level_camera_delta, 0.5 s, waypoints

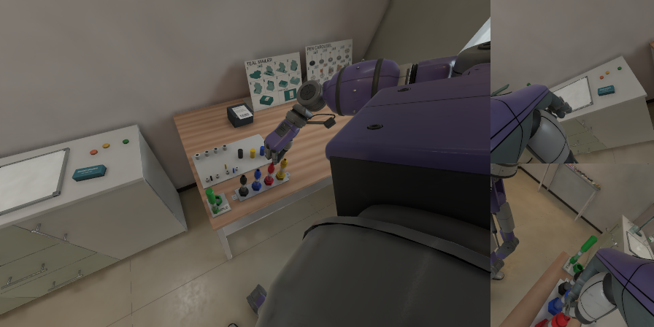R 105 424 367, 0 100 0, -85 0 -52, 0, tips 15 40 124, 17 51 125, 6 44 69, -10 41 61. L -468 132 17, 0 100 0, 71 0 -71, 96, tips 15 12 123, 21 -106 124, 4 -106 125, -13 -107 122. Base. Head -45 50. Camera 577, 0 77 64, 100 0 0

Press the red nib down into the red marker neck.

R495515508500500500500t500505499i500495498m500500500r500500500 L500500500 B500500500
